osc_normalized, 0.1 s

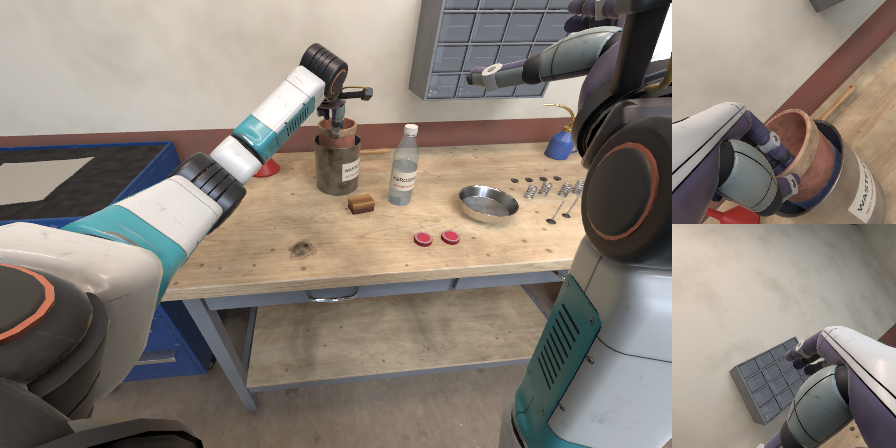R 477 109 425, 53 84 -11, 79 -44 43, 93, tips 15 -10 122, 21 103 119, 4 105 123, -13 105 119, -28 102 98. L 670 513 190, 17 12 -98, -81 -55 -21, 0, tips 15 -38 121, 23 -53 121, 7 -52 122, -8 -29 64, -17 -32 56. Camera 109 55 454, 60 49 -63, 64 -77 0

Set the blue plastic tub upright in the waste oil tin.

[0.000, 0.000, 0.000, 0.000, 0.000, 0.000, -1.00, 0.000, 0.000, 0.000, 0.000, 0.000, 0.000, 0.000, 0.000, 0.000, 0.000, 0.000, 0.000, 0.000, 0.000, 0.000, 0.001, -0.001, -0.053, 0.000, 0.000, 0.000, 1.00, 0.000, 0.000, 0.000, 0.000, 0.000, 0.000, 0.000, 0.000, 0.000, 0.000, 0.000, 0.000, 0.000, 0.000, 0.000]
